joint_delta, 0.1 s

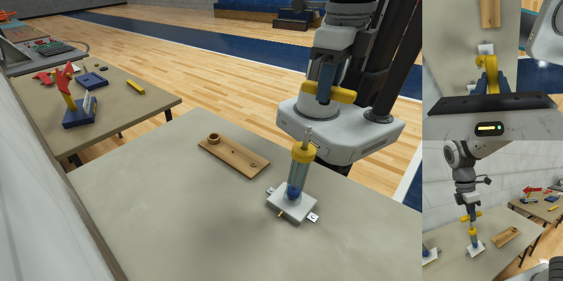R joints -39 -2 112 0 70 111, 358 244 315, 1 0 -100, -95 -31 -1, 23. Torso joints 453. Base. Camera 720 509 519, -31 -73 -61, -90 44 -7

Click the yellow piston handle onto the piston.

R507517485500498498478
